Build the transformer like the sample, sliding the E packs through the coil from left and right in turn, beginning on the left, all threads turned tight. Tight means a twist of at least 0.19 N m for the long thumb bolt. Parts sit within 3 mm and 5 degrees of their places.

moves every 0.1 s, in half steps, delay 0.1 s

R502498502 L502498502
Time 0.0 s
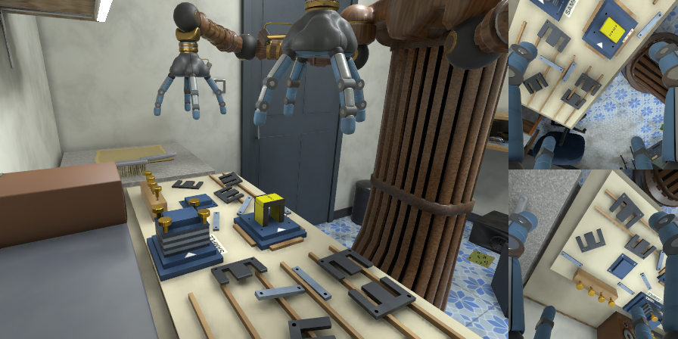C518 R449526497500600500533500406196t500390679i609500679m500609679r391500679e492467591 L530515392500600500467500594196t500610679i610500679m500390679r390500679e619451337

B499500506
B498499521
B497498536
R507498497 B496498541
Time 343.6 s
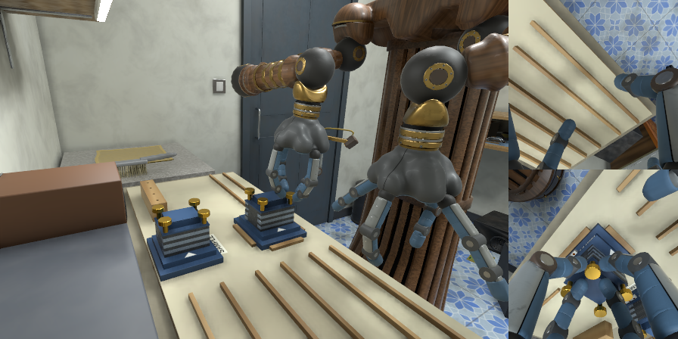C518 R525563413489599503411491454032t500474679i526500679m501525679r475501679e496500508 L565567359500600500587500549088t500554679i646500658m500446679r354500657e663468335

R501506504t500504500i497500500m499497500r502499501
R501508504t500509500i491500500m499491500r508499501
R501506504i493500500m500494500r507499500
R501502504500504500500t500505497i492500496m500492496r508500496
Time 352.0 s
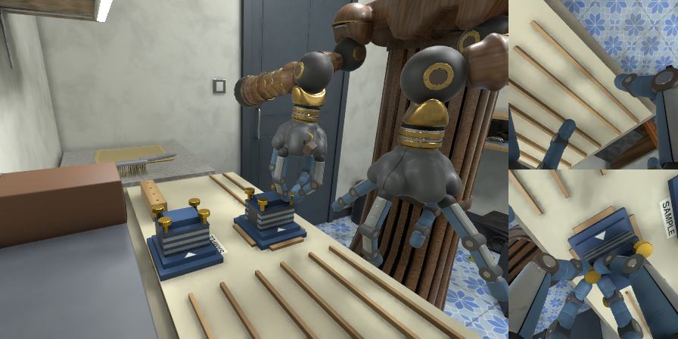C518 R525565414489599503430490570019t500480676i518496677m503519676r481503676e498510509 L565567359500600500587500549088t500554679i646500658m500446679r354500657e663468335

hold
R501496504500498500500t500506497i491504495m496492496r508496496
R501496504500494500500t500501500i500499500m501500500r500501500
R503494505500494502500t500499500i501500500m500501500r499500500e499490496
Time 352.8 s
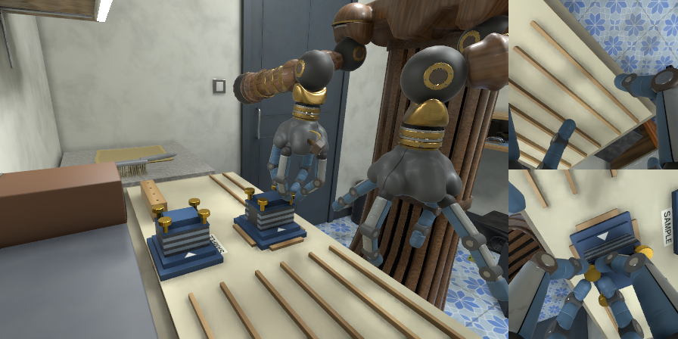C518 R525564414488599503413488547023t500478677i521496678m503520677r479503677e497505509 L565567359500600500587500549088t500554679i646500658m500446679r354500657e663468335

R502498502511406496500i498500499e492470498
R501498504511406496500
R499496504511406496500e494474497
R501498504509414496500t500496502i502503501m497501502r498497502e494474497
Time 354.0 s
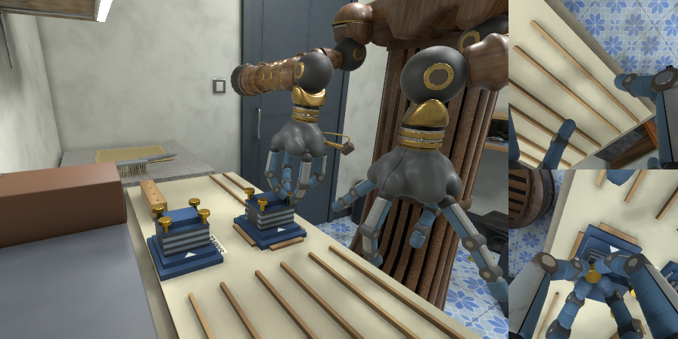C518 R525565414489599503401489501019t500480676i519495677m504518676r482505676e496502509 L565567359500600500587500549088t500554679i646500658m500446679r354500657e663468335

R501498504489590504500i482509490m493483491r516493491
R501496504491584504500i483512490m490484491r515489491e509524496
R501496504493552503500i484514490m488484491r515487491
R502496502498518502500i484515490r515486491
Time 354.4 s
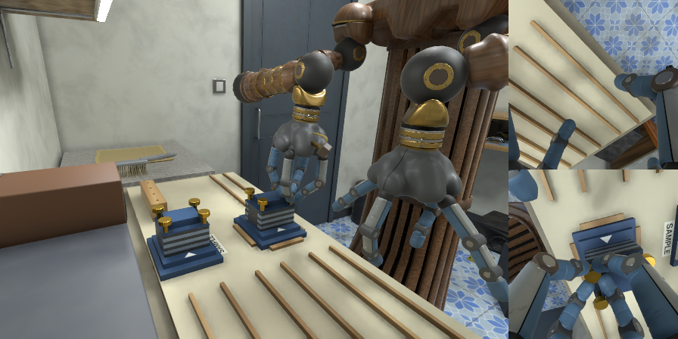C518 R525565414489599503417489554018t500480676i518493677m506518676r482507676e497507509 L565567359500600500587500549088t500554679i646500658m500446679r354500657e663468335

hold
Ri484516490m487484490r515485491
R501496504500504500500
R501496504498522502500i484517490m487484490r515484491
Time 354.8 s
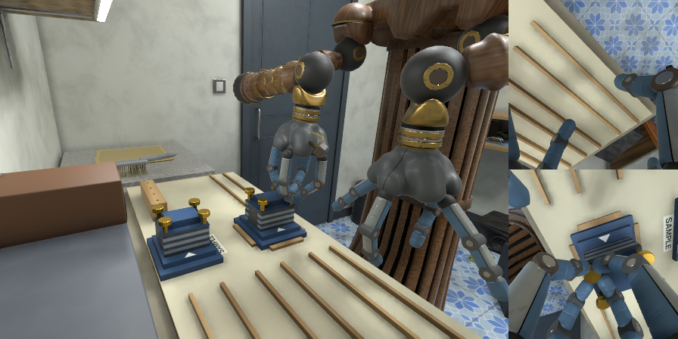C518 R525565413489599503418489556019t500479676i518499677m503518676r481505676e498507509 L565567359500600500587500549088t500554679i646500658m500446679r354500657e663468335

R503498505496538501500i484511490r516484490
R504498503496528501500t500512494i486500492m494486492
R502500500498512502500t500513493i492490497m500488494r515491491
Ri497486500m505492497r513501493
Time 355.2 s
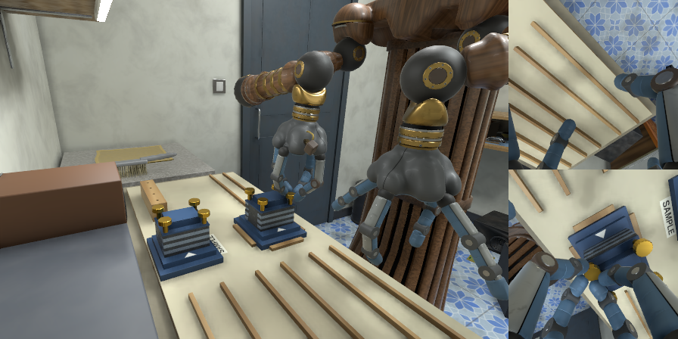C518 R525565414489599503429489570016t500478677i511513672m492513673r483492675e498509509 L565567359500600500587500549088t500554679i646500658m500446679r354500657e663468335

Rt500514492i497484500m506493497r513505494
Rt500511494i497492499m504494497r510504495
R500502498498496500500t500504498i499496500m501498499r503500498
R500500498500492500500t500499500i500500499m499500500r500499500
R500498498500492498500t500498500i501500500m500501499r499499499
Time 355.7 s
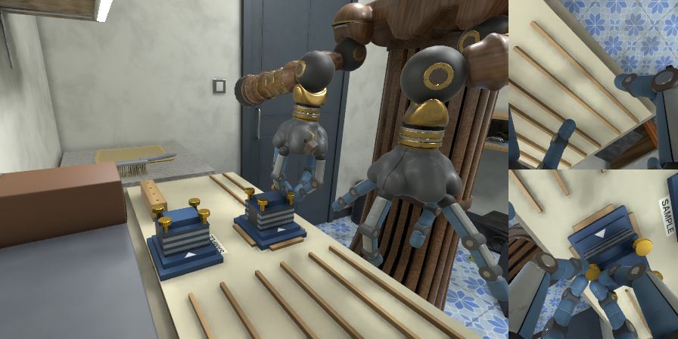C518 R525564414488599503428489569017t500477678i511513672m491514674r482493675e498509509 L565567359500600500587500549088t500554679i646500658m500446679r354500657e663468335

R500494498500486498500i502499500e496486497
R500484500503454496500m501500499
R500474502507420495500t500501500
R493474507507408493500i502499501m501501501e487462504
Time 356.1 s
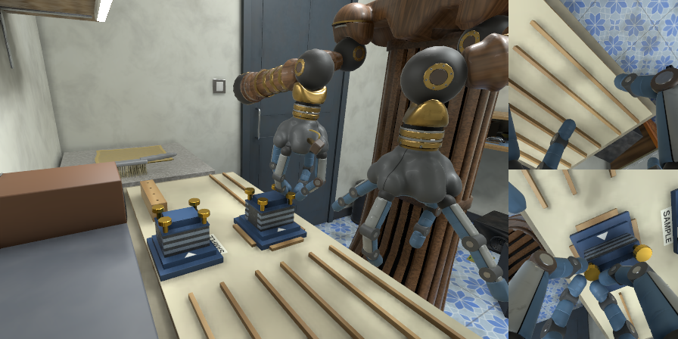C518 R525562413489599503413489548020t500476677i512513672m491515673r481492675e497504509 L565567359500600500587500549088t500554679i646500658m500446679r354500657e663468335

R482478509507410493500t500500501i508494504m504506503r497504502e483460513
R474482509505414493500t500498501i510491505m506508504r495506503e481444513
R470488506505414493500i509491505m506508504r494506504e479422514
R468490508505416495500i506494503e486440511
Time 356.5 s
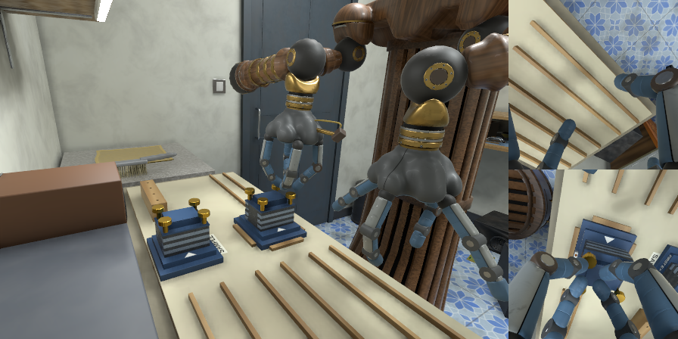C518 R521558415492600502402493481026t500475678i520505676m496521677r478497677e492491512 L565567359500600500587500549088t500554679i646500658m500446679r354500657e663468335

R468492508505416495500m503503501r497502501e491474513
R468496510505416495500i502498501m502502501e493488513
R466498510503416494500r499501500e493490515
R468498508503416494500e495494513
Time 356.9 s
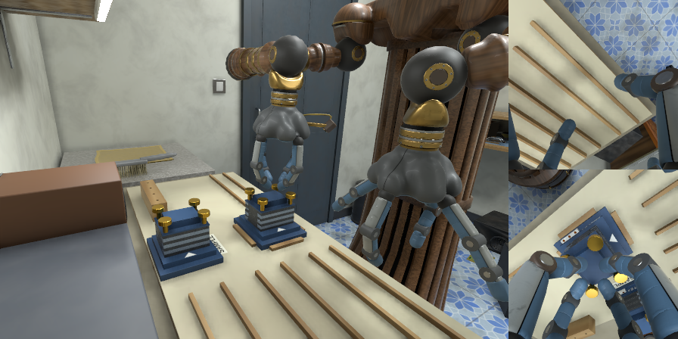C518 R513557416495600502433498426031t500475678i524501678m500525679r475499678e490486516 L565567359500600500587500549088t500554679i646500658m500446679r354500657e663468335

R472500509503416496500i501500500e496494509
R474500509501416496500e497496507
R474498509501416496500i501500500e496496509
R476498508501414496500e497492506
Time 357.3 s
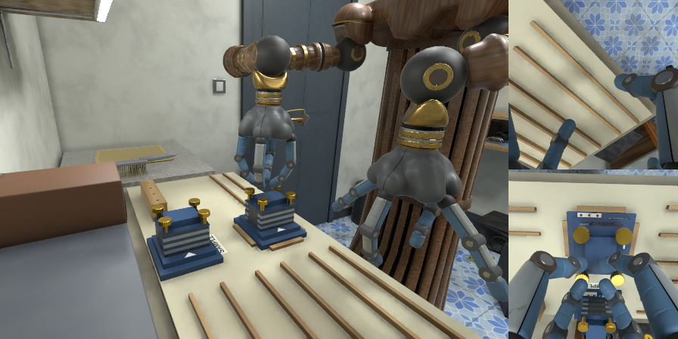C518 R507558417498600501491501400031t500475678i525500679m500525679r475500678e489485520 L565567359500600500587500549088t500554679i646500658m500446679r354500657e663468335

R480504506500412498500e499500504
R481504504498412498500e499502504
R483504505499412496500e499502506
R486506508498412498500e499506504
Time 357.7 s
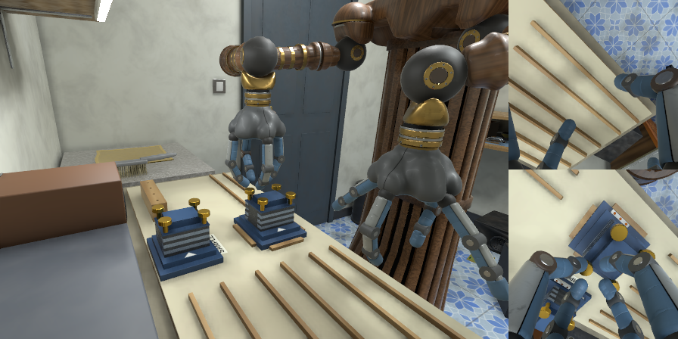C518 R502559418500600500555500417031t500475678i526500679m500525679r475500678e488484521 L565567359500600500587500549088t500554679i646500658m500446679r354500657e663468335

R489504506496412497500e499504504
R493504505496412497500e500502500
R497506504496412497500
R500506502496410499500e501502496
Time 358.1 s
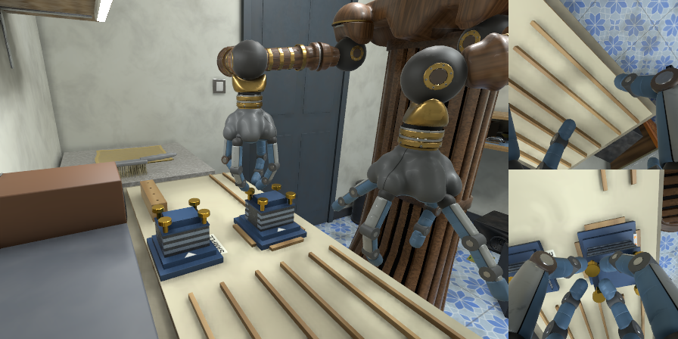C518 R500560418503600499595497470031t500475678i526500679m500525679r475500678e488485523 L565567359500600500587500549088t500554679i646500658m500446679r354500657e663468335

R502506502496408499500
R501504504494408499500
R499504504493408497500e500504498
R499504504493408497500
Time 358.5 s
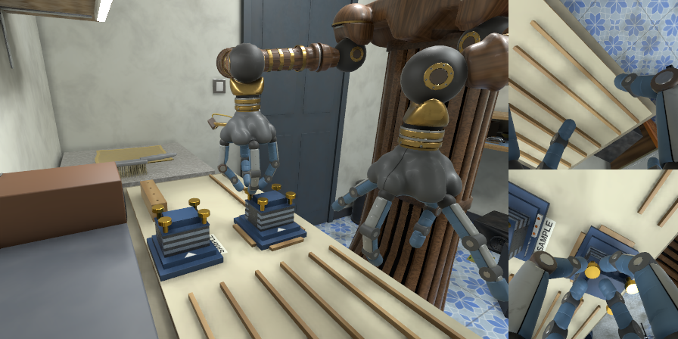C518 R500562418505600499592496538031t500475678i526500679m500525679r475500678e488486524 L565567359500600500587500549088t500554679i646500658m500446679r354500657e663468335

R501502504492410498500
R501502504492410500500e501504496
R500502502492408500500
R500500502490414498500e500502498
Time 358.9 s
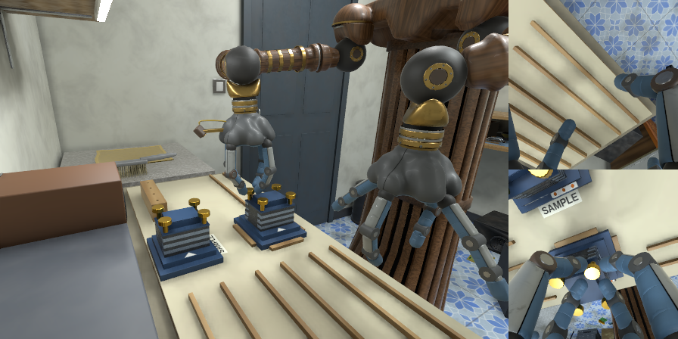C518 R500563418508600498545499589031t500475678i526500679m500525679r475500678e487486524 L565567359500600500587500549088t500554679i646500658m500446679r354500657e663468335

R501500504494448499500
R501500504498484500500t500502500i497500500m500497500r502500500
R502502502t500508500i492500500m500492500r508500500
R502504502t500511500i488500500m500489500r511500500
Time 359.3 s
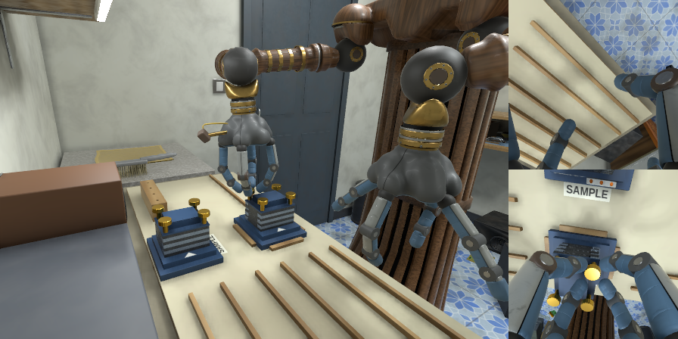C518 R500563418509600497515501599029t500476679i525500679m500524679r475500679e487486525 L565567359500600500587500549088t500554679i646500658m500446679r354500657e663468335

R502504502500504500500t500501499i497500498m500496498r503500498
R501502504500512500500t500503496i494499495m500494495r506500495
R501504504504544499500t500507493i489499491m500488491r511500491
R502500502509576498500t500508495i489500493m499489493r511500493
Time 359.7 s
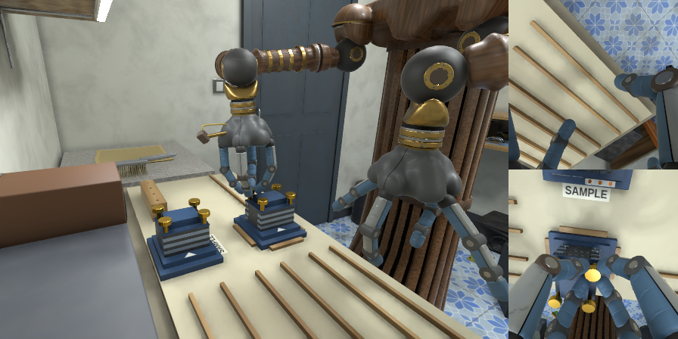C518 R500564418510600497530500595020t500479677i520499677m501519677r480500677e487488525 L565567359500600500587500549088t500554679i646500658m500446679r354500657e663468335

R502498502509590498500m499491494e503504494
R501498504509594498500i490501495r510499495
R501498504509594498500t500506497m499490495r510498495e501496494
R501496504509592498500
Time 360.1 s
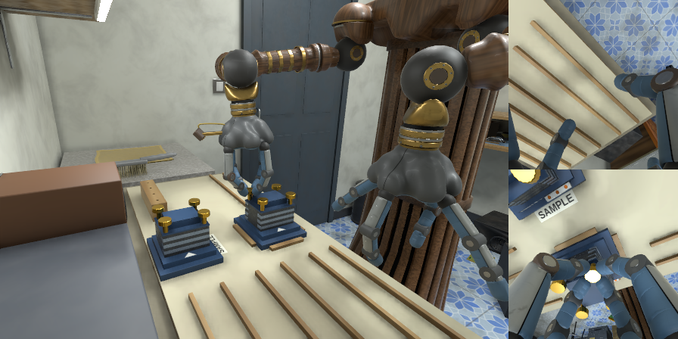C518 R500564418510600497580494560020t500480677i520500677m501519677r480501677e488488525 L565567359500600500587500549088t500554679i646500658m500446679r354500657e663468335

R501496504509592498500
R499498504509594498500e503506494
R499498504511594496500
R501498504511592496500e502498488
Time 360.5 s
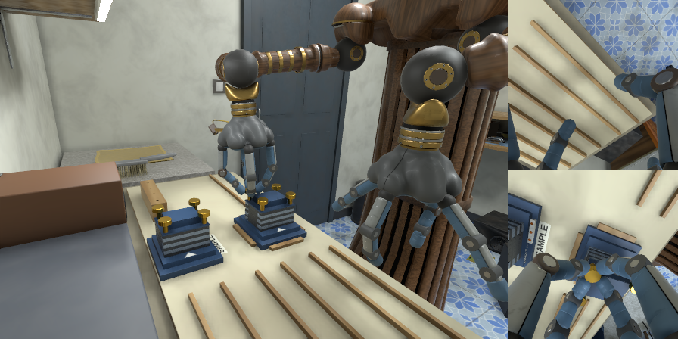C518 R500564418509600497598490484020t500480677i520500677m500520678r480501677e488489525 L565567359500600500587500549088t500554679i646500658m500446679r354500657e663467335

R501498504509592498500m499488493r510497495
R501496504509592498500
R501498504509594496500e503506496
R501498504509594496500
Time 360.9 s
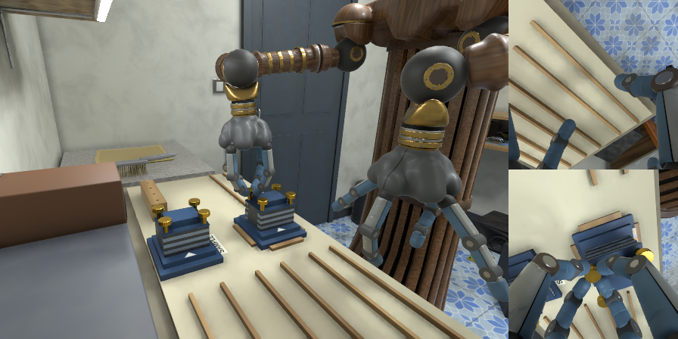C518 R500564418509600497564492423020t500480677i520500677m500520678r480501676e488489525 L565567359500600500587500549088t500554679i646500658m500446679r354500657e663468335

R501498506509592496500e501498494
R501498506509592496500
R501498504511594498500
R501498504511594496500e503506493
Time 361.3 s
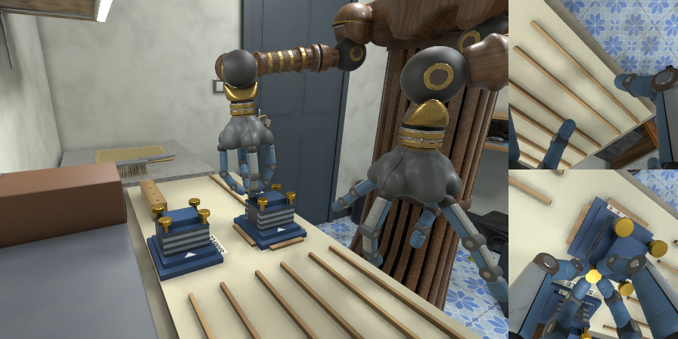C518 R500564418509600498497498400020t500480677i520500678m501519677r481501676e488489524 L565567359500600500587500549088t500554679i646500658m500446679r354500657e663468335

R501496504509592496500i489500494m498489494r508496497
R501496506509592498500e501502496
R503498507509592498500
R503498505509592498500e502506498
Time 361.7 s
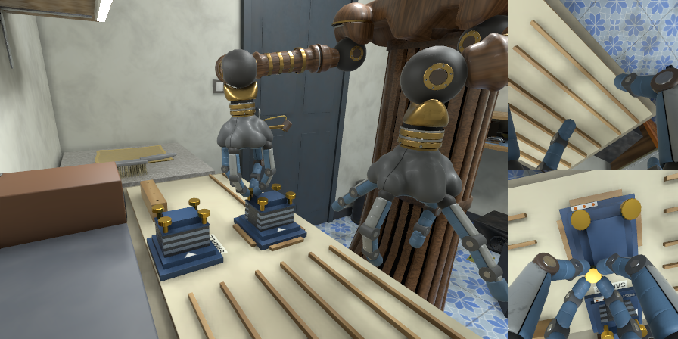C518 R500564418509600498440504420020t500480677i520500678m501519677r481500677e488490524 L565567359500600500587500549088t500554679i646500658m500446679r354500657e663468335

R501498504507594495500
R503498505507594495500e502508498
R503496505509592498500
R503498505509592498500e501502494
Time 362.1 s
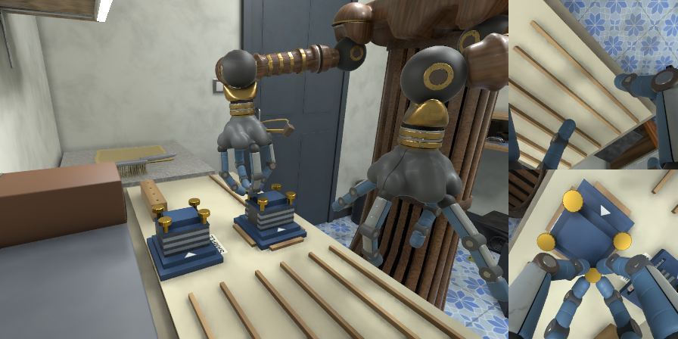C518 R499564418510599497402509480020t500479677i520500678m501519677r481499677e488491525 L565567359500600500587500549088t500554679i646500658m500446679r354500657e663468335

R503498505509592496500
R503496505509592496500e503508496
R503496505509594498500m498491495r509499495
R503498505509594498500e502502492
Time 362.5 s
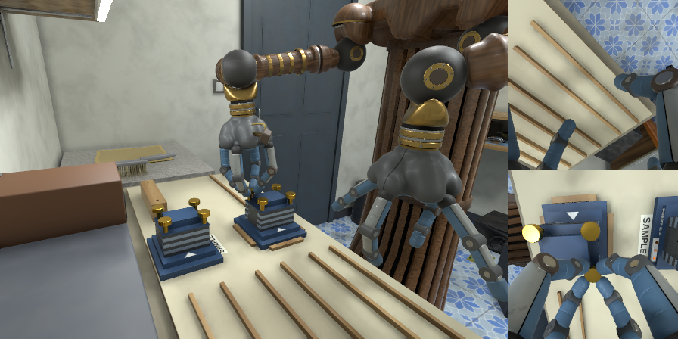C518 R499564418509600497413510549020t500479678i520500677m500518677r480498677e488492525 L565567359500600500587500549088t500554679i646500658m500446679r354500657e663468335

R504496503509592498500
R504496503507590497500
R504496503505560497500e503504496
R502496502502524498500
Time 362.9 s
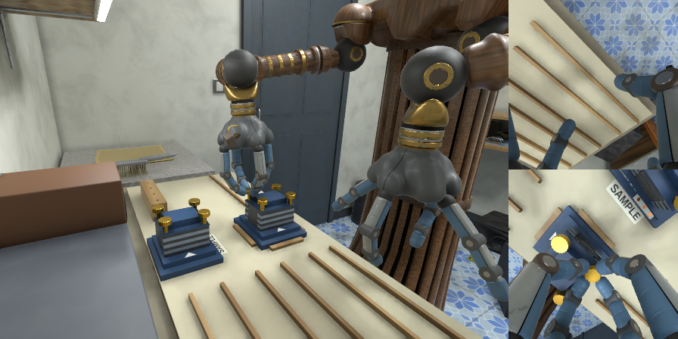C518 R500564418509600497463506593020t500479678i519500677m500518676r480498677e488493525 L565567359500600500587500549088t500554679i646500658m500446679r354500657e663468335

Rt500508496m499492496
hold
hold
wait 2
R504494503
